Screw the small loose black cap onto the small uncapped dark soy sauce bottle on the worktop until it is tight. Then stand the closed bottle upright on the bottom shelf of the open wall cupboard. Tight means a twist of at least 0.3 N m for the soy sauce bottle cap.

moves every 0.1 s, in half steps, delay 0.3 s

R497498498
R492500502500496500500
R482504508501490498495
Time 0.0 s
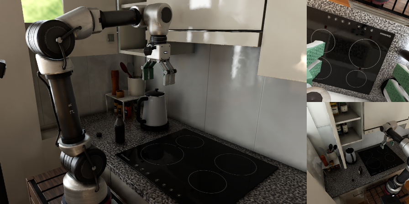C518 R507554481499600500437500577112

R465512517501480498500
R450520527501470498493
R432530539500458500500
R417536549500448500494
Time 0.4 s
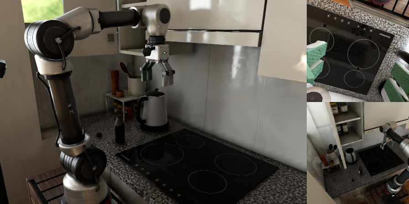C518 R505555482500600500433500574107

R407542555500440500500
R401544557502436501493
R399546556501436503500
R399544556501436503494
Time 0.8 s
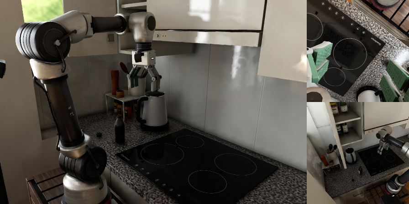C518 R491562491501600499413501550095

R400544558502436501500
R399544560503436502494
R399546560502436504500
R399546560501436503495
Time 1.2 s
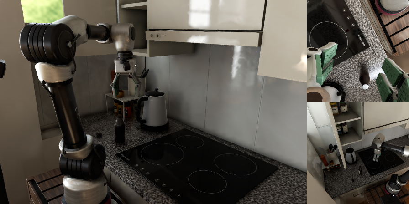C518 R471572502501600499400501507082

R403550562501436503500
R406554564501438503496
R418560568501440503500
R426566573501444503500
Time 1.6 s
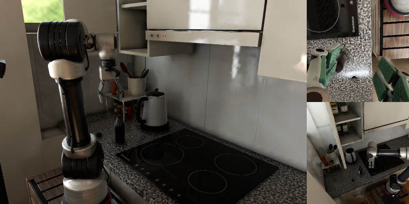C518 R451582514501600499407501463071

R439572578503448502500
R449578581503452502497
R462582582502458501500
R475586585502464501500
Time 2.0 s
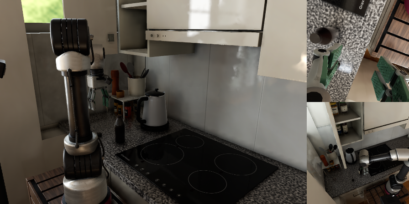C518 R435595528501600499430500429066

R482586584502466501500
R488584583502468501500
R491578573502474501500
R492566562502478501500
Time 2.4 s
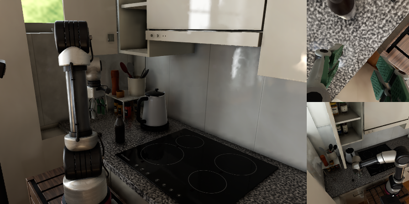C518 R428612545501600499453500412063

R495548545502484501500
R498532531503488499500
R499518518
R499506506502498501500
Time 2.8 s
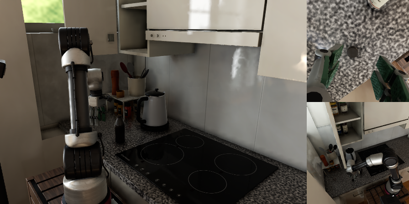C518 R426628559500600499470499405063

hold
hold
hold
hold
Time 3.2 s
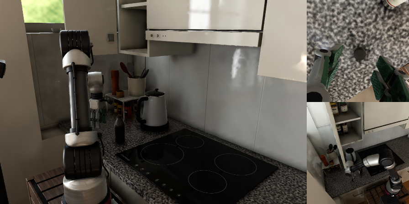C518 R426632563500600499473499404063

hold
R499494497
hold
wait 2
R500506496500500500497
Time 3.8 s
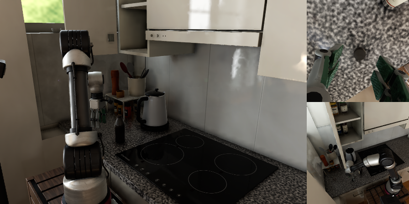C518 R426631563500600500473500404063

R500518496503500499493
R499534495
R498544496500500500490
R499548495
R500544496
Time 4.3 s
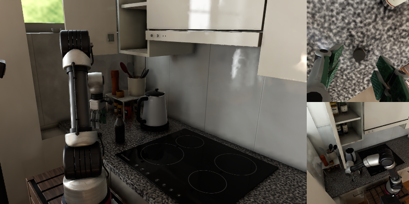C518 R426633562500600500473500404063

R500534496
R499524497
R499510497
hold
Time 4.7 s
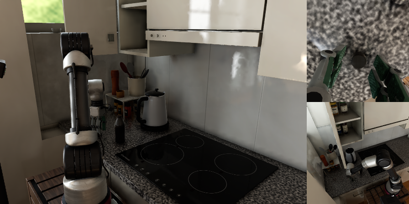C518 R426643562500600500473500404053

hold
R499496497502500501460
R499498497502500501460
R499498497500500500460
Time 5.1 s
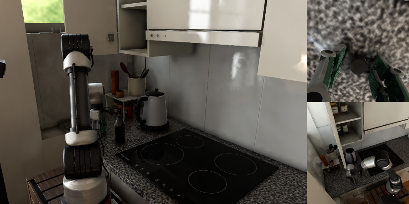C518 R426646562500600500473500404053

hold
hold
R499496497500500500460
R499496497500500500472
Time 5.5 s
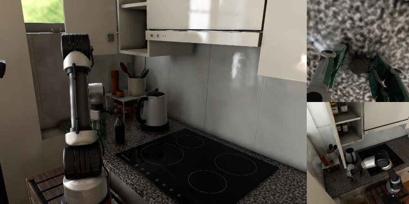C518 R426646562500600500473500404053

hold
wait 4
R499486497500494500500
R499472497501488498500
R503452495501478498500
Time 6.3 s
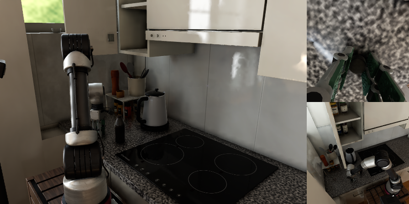C518 R426646562500600500473500404027

R508436491500468500500
R519416483500452500500
R527402476500440500500
R538394469500432500500
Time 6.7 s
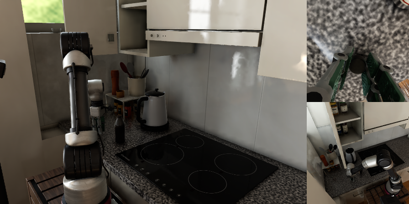C518 R426640561501600500484500401027

R546396464498428499500
R553400459499424497500
R558410455499422497500
R565424450499422497500
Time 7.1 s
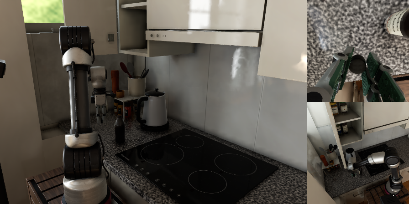C518 R432620557499600501527501404027

R570442446498424499500
R568462449498434499500
R558476455499446497500
R544486467499462497500
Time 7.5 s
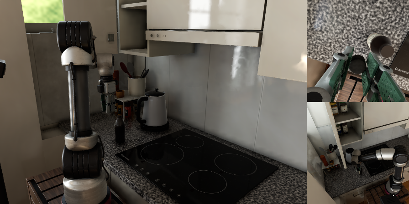C518 R445603548500600501573501432027

R530492476499474497500
R514498487
R503498495498496499500
hold
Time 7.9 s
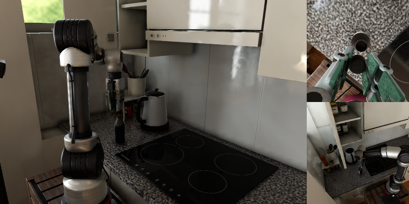C518 R456599540499600501592501461027

hold
R499498497
hold
R499500502
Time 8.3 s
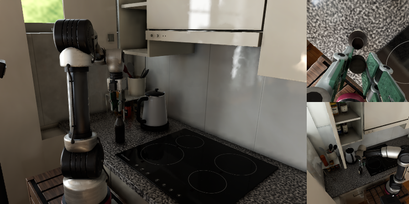C518 R457599539500600500593500464027

R500504509
R499512518
R501520526
R500526528
R500528521
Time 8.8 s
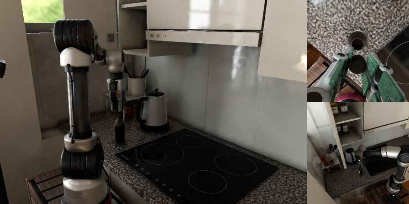C518 R457600540500600500593500464027

R499524511
R501520503
R500512500
hold
